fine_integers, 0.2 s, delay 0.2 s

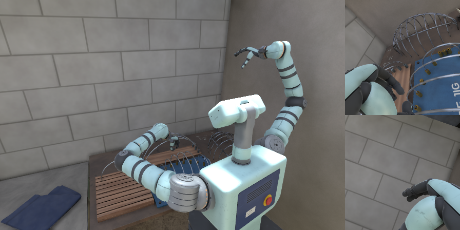R 378 -353 687, 62 35 -70, 78 -28 55, 81, tips 13 -10 103, 18 89 104, 3 90 105. L 494 -16 166, -10 -8 -99, -39 92 -3, 6, tips 14 -26 90, 15 -53 92, 5 -36 62. Base. Camera -331 513 827, 78 -48 -40, -53 -85 0
37787,-35260,68715,21195,17834,11425,8060,1260,-1034,10330,1784,8900,10427,339,8965,10528,49360,-1608,16587,6046,-29708,851,648,1439,-2575,9046,1465,-5345,9164,542,-3620,6178,0,0,0

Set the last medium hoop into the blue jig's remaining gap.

37794,-35192,68728,21183,17829,11402,8060,1258,-1031,10331,1785,8896,10429,337,8960,10529,53383,7319,16703,10161,-28503,641,689,1447,-2548,9028,1492,-5394,9158,540,-3629,6199,5,6,1
